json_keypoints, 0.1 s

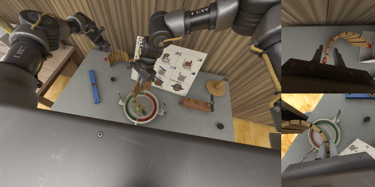R 418 68 1008, -21 20 -96, 70 71 -1, 11. L 737 370 903, 35 -13 -93, -35 -94 0, 34. Base. Camera 113 11 1498, 45 8 -89, 17 -99 0
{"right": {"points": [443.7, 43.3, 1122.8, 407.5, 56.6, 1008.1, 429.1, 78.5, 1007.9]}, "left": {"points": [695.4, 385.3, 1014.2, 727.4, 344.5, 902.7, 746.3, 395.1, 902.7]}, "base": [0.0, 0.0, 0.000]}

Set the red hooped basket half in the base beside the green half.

{"right": {"points": [453.6, 69.1, 1069.5, 421.3, 86.6, 954.8, 435.4, 100.8, 954.8]}, "left": {"points": [695.2, 385.2, 1014.2, 727.1, 344.4, 902.7, 746.0, 395.0, 902.6]}}
